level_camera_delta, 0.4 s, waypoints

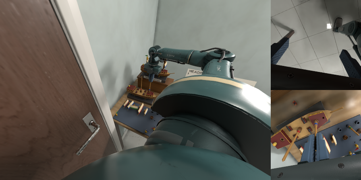R 117 393 560, 0 100 0, 78 0 -63, 5. L -315 546 -375, 0 100 -2, 66 1 75, 110. Base. Head -49 41. Camera 622, 0 66 75, 100 0 0

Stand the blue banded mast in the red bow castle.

R500503500500500500495 L500500500 B500500500
